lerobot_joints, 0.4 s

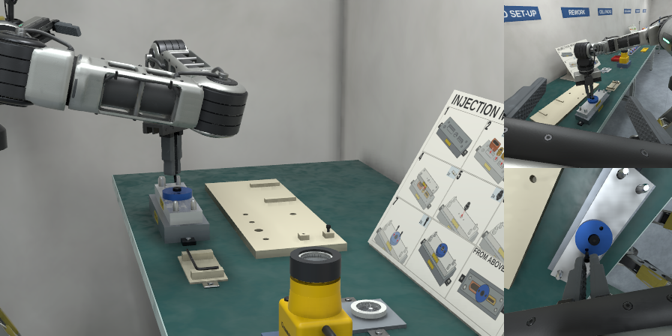R joints 76 18 -78 105 -101 100 145, 379 -18 102, 0 -1 -100, -87 -49 0, 7. L joints -13 39 60 128 -41 90 -58, 253 288 318, 34 -94 -7, -89 -29 -35, 110. Torso joints 376. Base. Camera -229 -1406 471, 48 85 -24, 87 -49 0
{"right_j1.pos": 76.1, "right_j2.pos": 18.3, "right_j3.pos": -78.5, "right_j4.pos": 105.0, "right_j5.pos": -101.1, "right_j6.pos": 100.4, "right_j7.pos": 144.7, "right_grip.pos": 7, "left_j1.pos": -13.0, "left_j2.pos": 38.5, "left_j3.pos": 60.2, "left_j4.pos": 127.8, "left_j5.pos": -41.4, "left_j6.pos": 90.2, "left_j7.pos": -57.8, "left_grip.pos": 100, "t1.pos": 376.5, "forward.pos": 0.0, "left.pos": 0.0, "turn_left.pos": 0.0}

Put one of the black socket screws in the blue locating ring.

{"right_j1.pos": 75.6, "right_j2.pos": 18.2, "right_j3.pos": -78.8, "right_j4.pos": 104.7, "right_j5.pos": -101.7, "right_j6.pos": 100.0, "right_j7.pos": 144.5, "right_grip.pos": 0, "left_j1.pos": -12.9, "left_j2.pos": 38.5, "left_j3.pos": 60.1, "left_j4.pos": 127.8, "left_j5.pos": -41.4, "left_j6.pos": 90.2, "left_j7.pos": -57.8, "left_grip.pos": 100, "t1.pos": 376.5, "forward.pos": 0.0, "left.pos": 0.1, "turn_left.pos": 0.0}
